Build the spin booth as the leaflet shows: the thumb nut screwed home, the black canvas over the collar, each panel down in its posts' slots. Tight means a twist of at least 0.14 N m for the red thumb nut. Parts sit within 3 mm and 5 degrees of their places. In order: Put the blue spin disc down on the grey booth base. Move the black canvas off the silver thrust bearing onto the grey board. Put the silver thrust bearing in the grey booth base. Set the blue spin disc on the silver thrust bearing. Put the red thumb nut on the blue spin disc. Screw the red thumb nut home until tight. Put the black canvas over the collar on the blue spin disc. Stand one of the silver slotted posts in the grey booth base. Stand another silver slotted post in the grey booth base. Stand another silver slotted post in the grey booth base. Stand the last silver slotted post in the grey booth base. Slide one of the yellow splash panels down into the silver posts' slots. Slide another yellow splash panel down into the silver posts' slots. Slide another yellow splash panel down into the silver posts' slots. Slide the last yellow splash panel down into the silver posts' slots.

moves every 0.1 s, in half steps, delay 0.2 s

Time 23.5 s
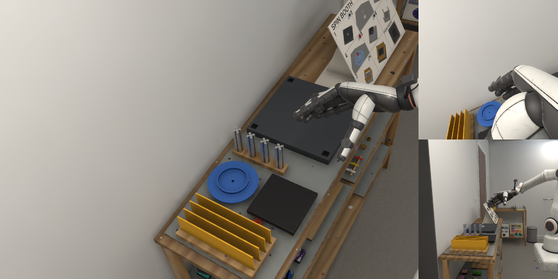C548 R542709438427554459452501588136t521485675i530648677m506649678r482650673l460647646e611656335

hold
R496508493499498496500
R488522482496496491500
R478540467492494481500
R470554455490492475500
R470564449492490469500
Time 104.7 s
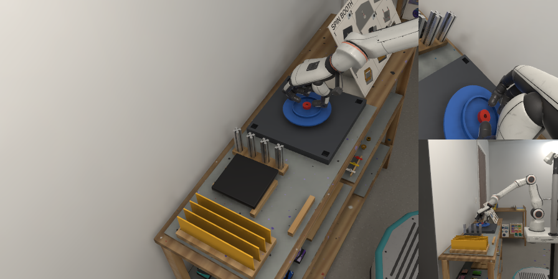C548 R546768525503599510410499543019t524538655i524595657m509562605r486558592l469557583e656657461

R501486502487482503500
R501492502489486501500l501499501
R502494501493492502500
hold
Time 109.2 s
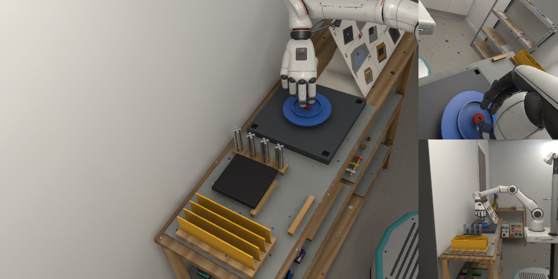C548 R546761525500600500485500401022t522546675i533589677m508590676r486557592l470556583e623681492

Rr500500502
R502502499i500501500l501500501
R502514499
R502526499498498499500
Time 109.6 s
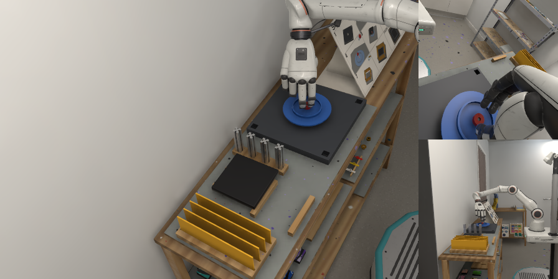C548 R546761525500600500485500401033t521540676i533593678m508593678r486557594l469556584e623681492

R503532497
R503526497
R502514499
hold
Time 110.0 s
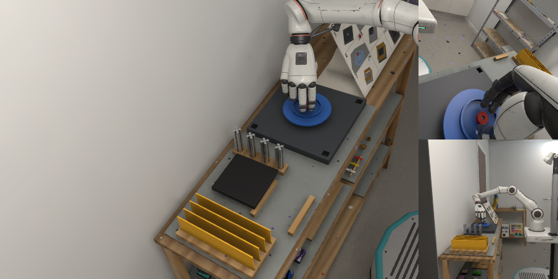C548 R546766524501600499486499401033t521539677i533594678m508594678r486557594l470556585e622682493

hold
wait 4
R500500500
hold
hold
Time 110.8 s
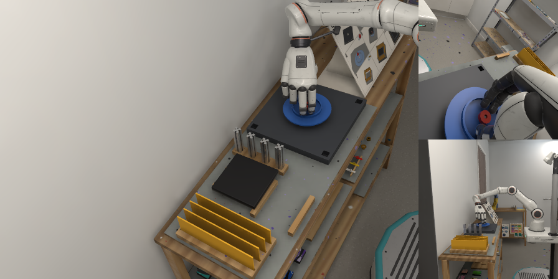C548 R546768524501600499486499401033t521539677i533594678m508594678r486557594l470556585e622682493

Rt500501500i500499500m500499500
Rt500505500i500494500m500494500
hold
Rt500505500i500494500m500494500
Rt500504500i500494500m500494500
